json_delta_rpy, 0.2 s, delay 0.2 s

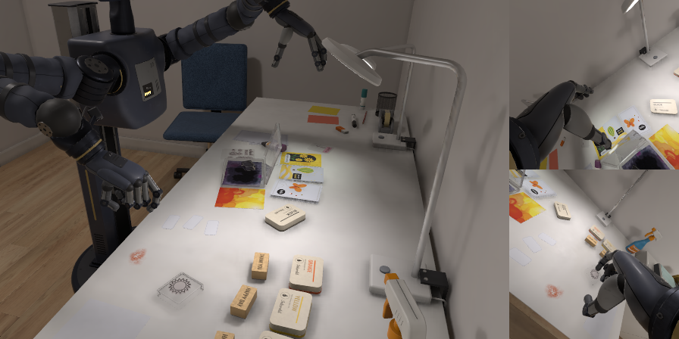R 358 -537 155, 0 1 -100, 98 20 0, 37, tips 15 11 114, 15 82 115, 6 44 75, -10 40 66, -21 39 59. L 604 -90 369, 0 0 -100, -100 0 0, 96, tips 15 12 123, 21 -106 124, 4 -106 125, -13 -107 122, -28 -104 102. Camera 770 -1145 599, -23 86 -45, 97 26 1

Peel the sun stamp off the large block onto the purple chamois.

{"right": {"position": {"x": 40.8, "y": -11.0, "z": -19.9}, "rotation": {"roll": 0.0, "pitch": 0.0, "yaw": 5.1}, "grip": 0.31, "thumb": {"thumb_x": 0.1, "thumb_y": 0.4, "thumb_z": 1.8}, "index": {"index_x": 0.0, "index_y": -1.9, "index_z": -1.4}, "middle": {"middle_x": 0.1, "middle_y": -0.2, "middle_z": -1.1}, "ring": {"ring_x": 0.1, "ring_y": -0.2, "ring_z": -0.7}, "little": {"little_x": -0.3, "little_y": 1.0, "little_z": 0.0}}}
